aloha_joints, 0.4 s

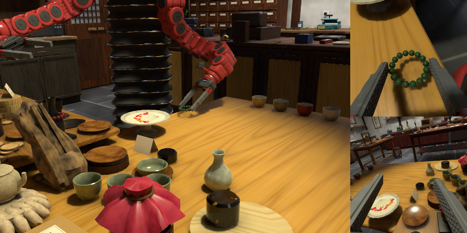R joints 75 22 -20 2 68 -33 95, 649 -260 299, 40 91 -7, 87 -41 -29, 80. L joints 35 -2 25 26 -80 29 -84, 408 214 39, 42 -67 -62, -85 -53 0, 65. Torso joints 667. Camera 1701 120 393, -96 3 -29, 4 100 -2
[0.610, -0.037, 0.428, 0.451, -1.388, 0.500, -1.468, 0.81, 1.313, 0.380, -0.356, 0.036, 1.187, -0.577, 1.661, 1.00, 0.667]

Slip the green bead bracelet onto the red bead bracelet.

[0.667, -0.012, 0.485, 0.540, -1.288, 0.476, -1.077, 0.74, 1.312, 0.380, -0.355, 0.036, 1.187, -0.577, 1.661, 1.00, 0.667]
